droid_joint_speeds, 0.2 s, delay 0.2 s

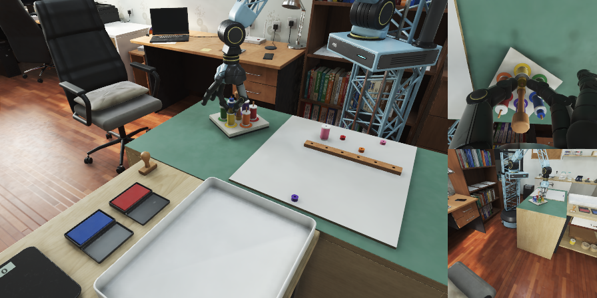R joints -18 45 -8 98 11 37 51, 741 162 888, 2 2 -100, 69 -73 -1, 15, tips 0 -21 175, 30 111 167, 0 18 178, -30 110 168. Torso joints 539. Base. Camera 1014 1182 1390, -19 -81 -56, -97 24 -2

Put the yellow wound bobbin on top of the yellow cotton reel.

[-0.01, 0.00, -0.01, 0.00, 0.01, 0.00, 0.03, 0.90, 0.000, -0.017, 0.003, 0.000, 0.000, 0.000, 0.000, 0.014, 0.004, 0.000, 0.000, 0.000, 0.000, 0.000, 0.000, 0.00]
